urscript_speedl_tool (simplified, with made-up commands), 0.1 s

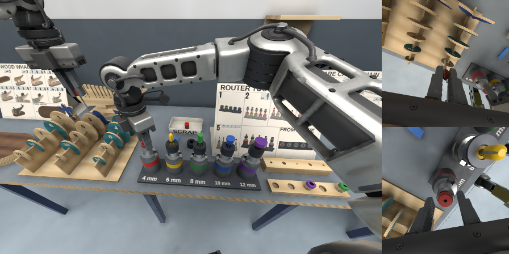R -147 303 273, 0 100 0, 67 1 -74, 40. L -344 174 360, 0 100 0, 99 0 13, 10. Base. Camera 462, 0 66 75, 100 0 0

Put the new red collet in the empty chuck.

right: speedl(in_tool([0.000, 0.000, -0.040, 0.00, 0.00, 0.00]), a=5)
right: rq_move(163)
left: speedl(in_tool([0.000, 0.000, 0.000, 0.00, 0.00, 0.00]), a=5)
left: rq_move(255)
set_base([0.000, 0.000, 0.00])
